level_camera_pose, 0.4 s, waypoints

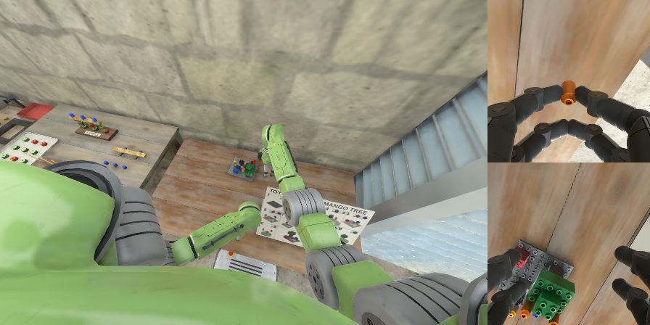R 117 747 445, -1 100 1, 18 1 -98, 91, tips 18 -54 147, 18 53 147, -18 54 147, -18 -53 147. L -57 827 139, -31 95 -4, 3 -3 -100, 9, tips 18 12 146, 18 -13 146, -18 -5 143, -18 5 142. Base. Camera 895, 0 85 53, 100 0 0
R529687361499600501518501402091t500500500i500500500m500500500r500500500 L486707285469595496503497400009t500500500i500500500m500500500r500500500 B500500500

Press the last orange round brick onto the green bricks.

R550694362500600500500500400126t500483500i500521499m500521499r500479499 L494697308483598503443492418000t500474486i500537477m500527483r500473483 B500501500
